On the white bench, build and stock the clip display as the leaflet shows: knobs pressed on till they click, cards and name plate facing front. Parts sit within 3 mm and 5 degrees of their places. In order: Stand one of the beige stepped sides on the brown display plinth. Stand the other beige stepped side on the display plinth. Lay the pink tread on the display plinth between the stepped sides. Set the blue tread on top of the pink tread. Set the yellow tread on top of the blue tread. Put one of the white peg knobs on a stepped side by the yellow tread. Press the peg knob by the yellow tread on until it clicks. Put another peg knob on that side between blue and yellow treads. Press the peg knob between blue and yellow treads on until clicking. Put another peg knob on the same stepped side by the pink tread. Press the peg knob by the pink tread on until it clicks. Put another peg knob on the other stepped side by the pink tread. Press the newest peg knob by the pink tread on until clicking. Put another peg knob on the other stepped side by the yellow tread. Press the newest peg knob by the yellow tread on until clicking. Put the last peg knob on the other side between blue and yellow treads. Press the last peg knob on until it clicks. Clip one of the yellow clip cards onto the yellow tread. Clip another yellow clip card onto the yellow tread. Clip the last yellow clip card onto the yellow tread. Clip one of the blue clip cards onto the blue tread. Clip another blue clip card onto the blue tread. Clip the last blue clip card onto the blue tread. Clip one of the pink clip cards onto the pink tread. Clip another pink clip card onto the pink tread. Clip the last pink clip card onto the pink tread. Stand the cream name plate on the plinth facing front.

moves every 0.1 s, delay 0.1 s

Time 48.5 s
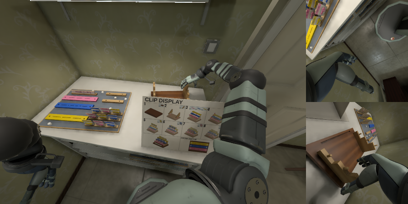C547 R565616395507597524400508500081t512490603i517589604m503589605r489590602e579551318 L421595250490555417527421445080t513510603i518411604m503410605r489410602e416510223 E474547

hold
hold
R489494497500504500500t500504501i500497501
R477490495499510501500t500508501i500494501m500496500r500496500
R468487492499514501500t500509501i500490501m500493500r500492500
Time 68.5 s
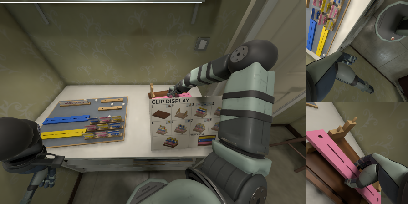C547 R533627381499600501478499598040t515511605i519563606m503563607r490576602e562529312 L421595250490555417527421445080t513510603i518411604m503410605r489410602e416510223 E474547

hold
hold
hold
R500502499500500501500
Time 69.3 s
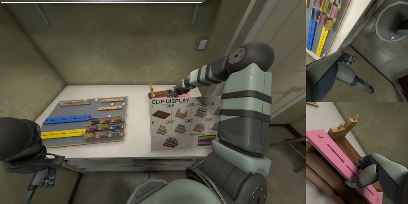C547 R533630381498600500478499598040t515511605i519563606m503563607r490576602e562531314 L421595250490555417527421445080t513510603i518411604m503410605r489410602e416510223 E474547

R500500499
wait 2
Rt500508499i500496499m500496499
Rt500503500i500499500m500499500
Rt500499500i500501500m500501500
Rr500501500
Rt500499500i500501500m500501500r500502500
Rt500499500i500501500m500501500
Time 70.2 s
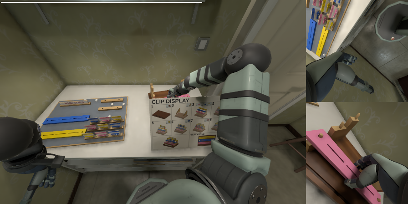C547 R533631381498600500478499598043t515509605i519565606m503565607r489578602e562531314 L421595250490555417527421445080t513510603i518411604m503410605r489410602e416510223 E474547

Rt500497500i500503500m500503500r500504500
R500498499t499494500i500507499m500507499r500507500
R500490499t499491500i499511499m500511499r500508500
R500483499t498493500r500507500
R499482498t499496499
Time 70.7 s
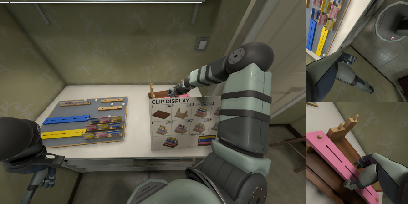C548 R533627381498600501478499598061t514501605i519575606m503574606r489586603e563529312 L421595250490555417527421445080t513510603i518411604m503410605r489410602e416510223 E474547

R498485498t499500500i499501500r500501500
R498491498t499502500r500498500
Rt499503500
Rr500497499
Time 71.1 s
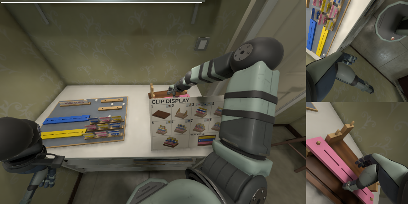C547 R533623381498600500478499598062t513502605i518576606m503576606r489586603e563527310 L421595250490555417527421445080t513510603i518411604m503410605r489410602e416510224 E474547

Rr500497500
R500498499t500499500i500502500m501501500r500493500
Rt500495500i500505500m501505500r500497500
R500499499t500491500i500508500m500508500r500502500
Rt500489499i500510499m500510499r500508500
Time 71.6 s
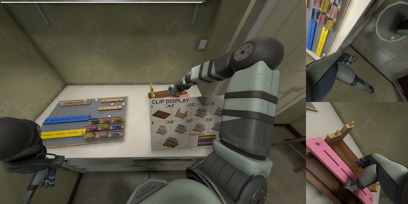C547 R533623381498600500478499598066t512500605i518579606m504579606r490580602e563527310 L421595250490555417527421445080t513510603i518411604m503410605r489410602e416510224 E474547

Rt500491498i500509498m500509499
Ri500505499r500506500
hold
hold
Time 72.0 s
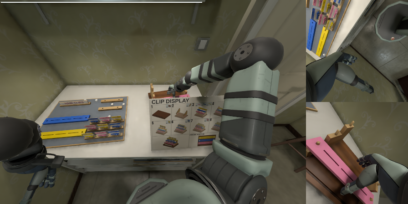C547 R533623381498600500478499598081t512490603i518589604m503589605r489589602e563527310 L421595250490555417527421445080t513510603i518411604m503410605r489410602e416510223 E474547

hold
hold
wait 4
R488492494500501500500t500509501i500497501m500496500r500496500
R475484489t500510501i500493501m500492500r500493500
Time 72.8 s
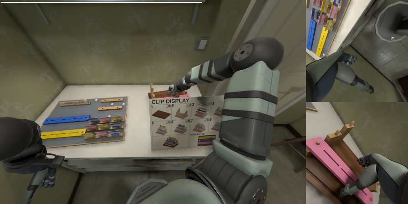C548 R531622380498600500479499598081t512491603i518589604m503589605r489589603e561526310 L421595250490555417527421445080t513510603i518411604m503410605r489410602e416510223 E474547

R465478485500501500500t500509501i500490501m500489500r500490500
R458475483500502500500t500507500i500490500m500494500r500490500e476485489
R454474482i500496499m500495500r500496500
R453477481500502500500t500503500i500501500m500499500r500496500
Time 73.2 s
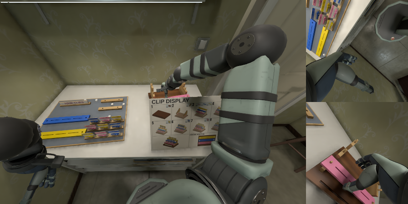C547 R514612373498600500481499598064t512502604i518577605m504579605r489578603e551519305 L421595250490555417527421445080t513510603i518411604m503410605r489410602e416510224 E474547

R452482480500502500500t500508500i500497500m500496500
R450488480500502500500t500500501i500498500m500498500
R449496480
R450503480500502500500t500497500
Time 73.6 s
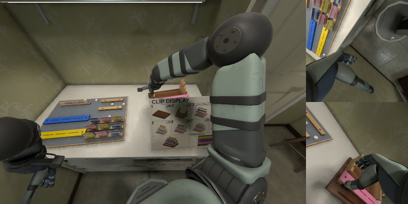C547 R492607365498600500484499599059t512504605i518575605m504576605r489576603e535516300 L421595250490555417527421445080t513510603i518411604m503410605r489410602e416510224 E474547

R450508480
R452512480500501500500
R461521483500501500500
R472529488500501500500
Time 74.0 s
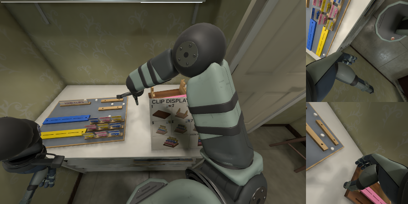C547 R472613357499600500486500599060t512503604i518576605m504576605r489576603e518521298 L422595250490555417527421445080t513510603i518411604m503410605r489410602e417510224 E474547

R485527493
R495521497
R500511499
hold
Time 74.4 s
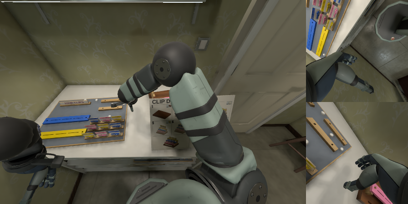C547 R467623355499600500487500599060t512503604i518576605m504576605r489576603e512527300 L422595250490555417527421445080t513510603i518411604m503410605r489410602e417510223 E474547

R502499499
hold
hold
hold
R502499501
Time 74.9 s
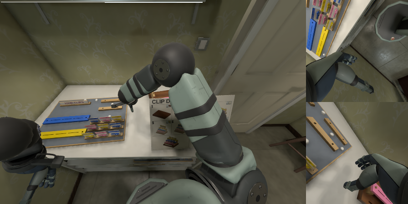C547 R467623355499600500487500599060t512503604i518576605m504576605r489576603e512527301 L422595250490555417527421445080t513510603i518411604m503410605r489410602e417510223 E474547

hold
R502500500
hold
hold
R501499499
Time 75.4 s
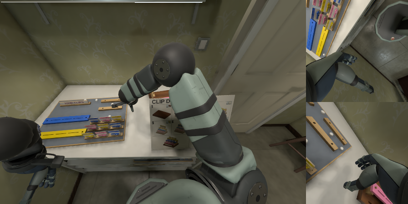C547 R468623356499600500487500599060t512503604i518576605m504576605r489576603e512527301 L422595250490555417527421445080t513510603i518411604m503410605r489410602e417510223 E474547

B501502500
B504509500
B508518500
B513528500
B517536500
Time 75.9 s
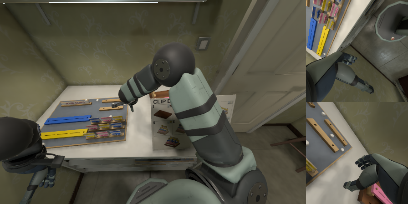C547 R467623356498600500487500599060t512503604i518576605m504576605r489576603e508527301 L421594250490555417527421445080t513510603i518411604m503410605r489410602e412510224 E474547

B520544500
B523550500
B525555500
B527557500
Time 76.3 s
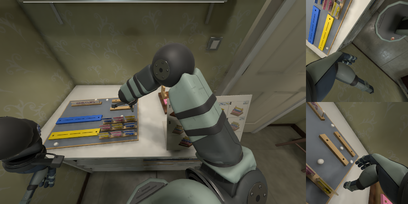C547 R467623356499600500487500599060t512503604i518576605m504576605r489576603e508527301 L421595250490555417527421445080t513510603i518411604m503410605r489410602e412510224 E474547

B527558501
B527559501
B527559500
B526555500
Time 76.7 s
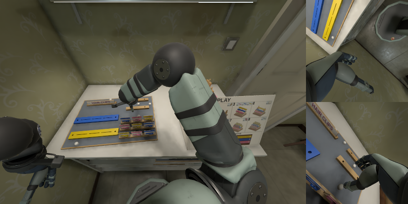C547 R468623356499600500487500599060t512503604i518576605m504576605r489576603e509527301 L422595250490555417527421445080t513510603i518411604m503410605r489410602e413510223 E474547

B524551500
B520545500
B517538500
B514530500
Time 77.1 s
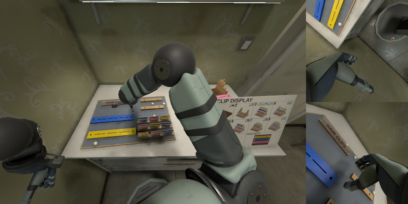C547 R468623356499600500487500599060t512503604i518576605m504576605r489576603e511526301 L422595250490555417527421445080t513510603i518411604m503410605r489410602e416510223 E474547

B510522500
B506513500
hold
hold
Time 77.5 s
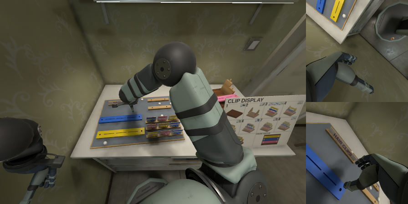C547 R468623356499600500487500599060t512503604i518576605m504576605r489576603e514526301 L422595250490555417527421445080t513510603i518411604m503410605r489410602e418510224 E474547

hold
hold
hold
R490506496502497497500
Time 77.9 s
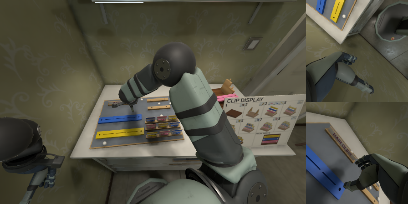C547 R467623356499600500487500599060t512503604i518576605m504576605r489576603e511527301 L421594250490555417527421445080t513510603i518411604m503410605r489410602e416510223 E474547

R482512493503494494500
R471514488504494494500e472521495
R462511485503496495500e474526499
R462500485500502500500e483522504
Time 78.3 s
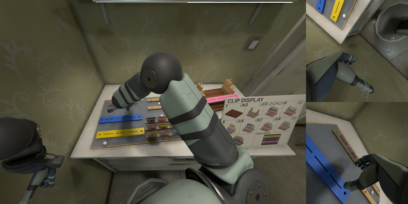C547 R458628352506600505480497598060t512503604i518576605m504576605r489576603e501534299 L422595250490555417527421445080t513510603i518411604m503410605r489410602e417510223 E474547

R466492487497509506500e491518506
R478505492496509507500
R489524495497505505500
R496527497e492523508
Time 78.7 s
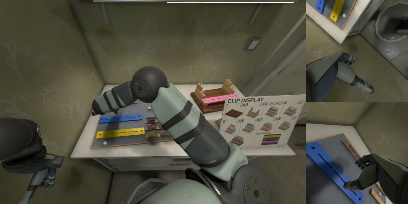C547 R445630348501600500489500599060t512503604i518576605m504576605r489576603e497543301 L422595250490555417527421445080t513510603i518411604m503410605r489410602e417510224 E474547

R500520499e497520510
R501510500e499512507
Re499505502
hold
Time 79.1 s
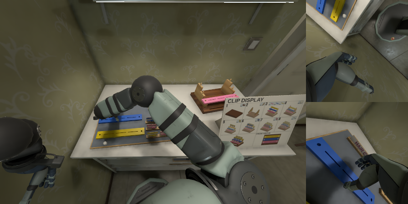C547 R444637347499600500490500600060t512503604i518576605m504576605r489576603e497548304 L422595250490555417527421445080t513510603i518411604m503410605r489410602e417510223 E474547

hold
hold
hold
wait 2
R502500499
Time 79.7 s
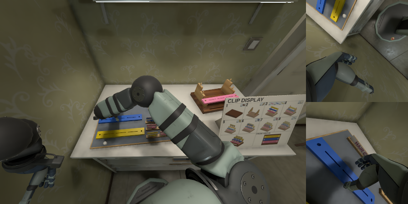C547 R444637347499600500490500599060t512503604i518576605m504576605r489576603e497548304 L422594250490555417527421445080t513510603i518411604m503410605r489410602e417510223 E474547

hold
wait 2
R504506498500501500500
R507514496e500511506
R505515497e501514508
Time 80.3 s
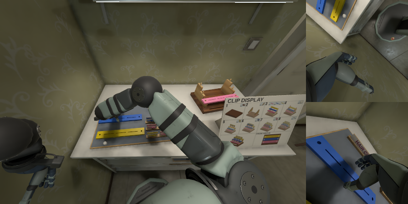C547 R445640347499600500491500600060t512503604i518576605m504576605r489576603e497550305 L422594250490555417527421445080t513510603i518411604m503410605r489410602e417510223 E474547

R503513499e500514507
R501507499e500509504
hold
hold
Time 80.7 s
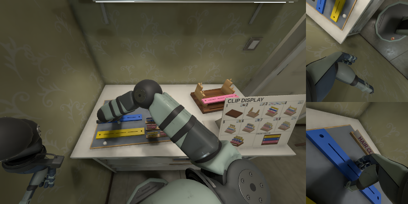C547 R445644346499600500491500600060t512503604i518576605m504576605r489576603e497553307 L422595250490555417527421445080t513510603i518411604m503410605r489410602e417510223 E474547

hold
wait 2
Rt502513500i500490500m500492500
Ri501491501m499493501
Ri501492501m499493501
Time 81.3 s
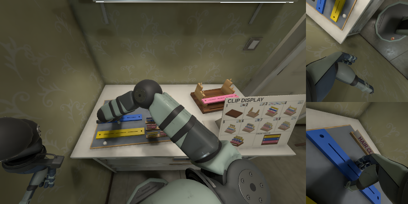C547 R445644346499600500491500600051t513508605i518571605m504573605r489576603e497553307 L422595250490555417527421445080t513510603i518411604m503410605r489410602e417510223 E474547

Ri500493500m500493501
Rt501505500i500491500m500493500
Rt501506500m500492500
Rt501508500m500491499
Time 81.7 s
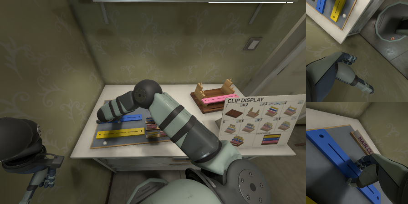C547 R445644347499600500491500600040t514513605i518565606m503566606r489576603e497553307 L422595250490555417527421445080t513510603i518411604m503410605r489410602e417510223 E474547

Ri499495499m501491498
Rt500509499
Rt500510499m501493498
hold
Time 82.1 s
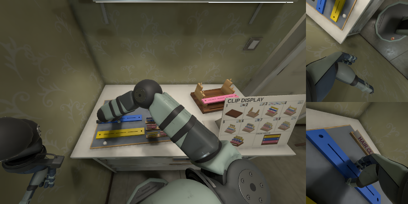C547 R445644347499600500491500600040t515511605i518564606m504563606r489576603e497553307 L422595250490555417527421445080t513510603i518411604m503410605r489410602e417510223 E474547

hold
R502492500
R502484500
R501479500
R501478499 L502499499
